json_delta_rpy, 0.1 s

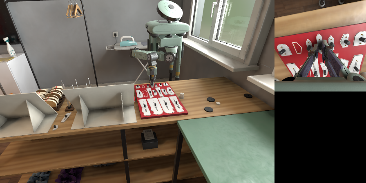R 469 -219 46, 0 0 -100, 12 99 0, 9. Base. Camera 1706 -427 666, -87 5 -49, 8 100 -4

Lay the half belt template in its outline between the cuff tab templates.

{"arm": {"position": {"x": 0.3, "y": 0.4, "z": -1.4}, "grip": 0.00}}
